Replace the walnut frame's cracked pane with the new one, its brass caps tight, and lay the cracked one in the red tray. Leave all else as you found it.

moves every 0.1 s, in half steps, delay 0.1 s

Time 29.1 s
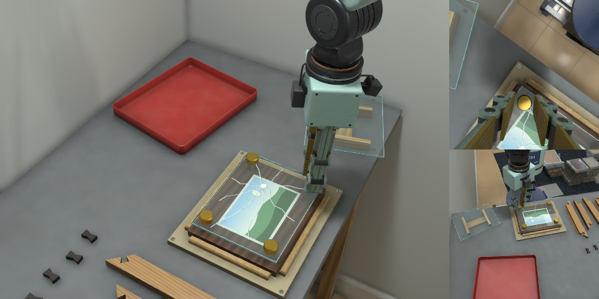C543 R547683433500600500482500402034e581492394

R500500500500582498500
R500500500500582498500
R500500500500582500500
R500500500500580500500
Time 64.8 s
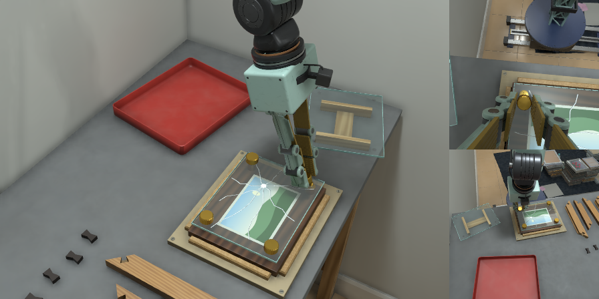C543 R542683435526595484447500415025e568506399

hold
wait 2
R500498500500502500500
R500494500502506500500
R496484502504516498500
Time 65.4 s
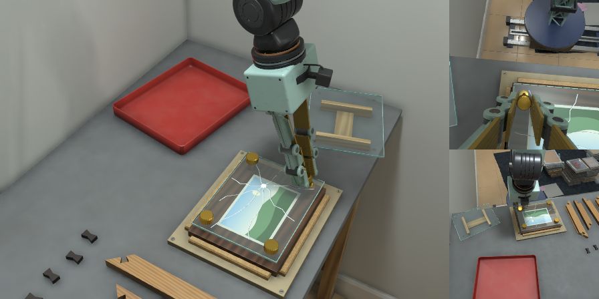C543 R542682435526595484446500416024e568506399

R488476503508526499500
R469474510512536499500
R450478518516544501500
R430486527516546503500
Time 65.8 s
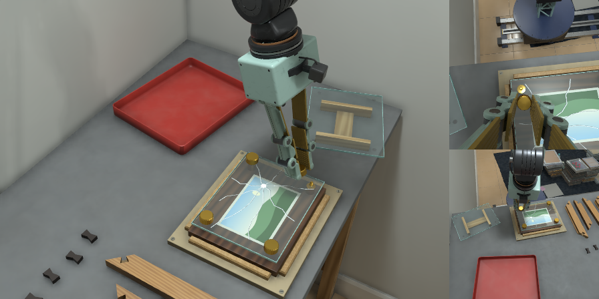C543 R536677437523596486426508433024e568503397

R416494530517548507500
R403500535519548511500
R401500537519550513500
R401502535517550515500
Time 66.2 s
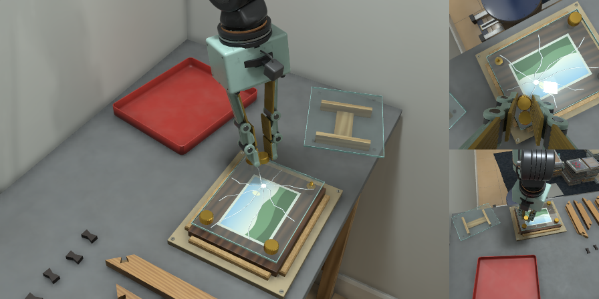C543 R519676444516598490409511461024e565506396

R405508533517550515500
R415520532515550515500
R428534527513550513500
R446550520509550513500
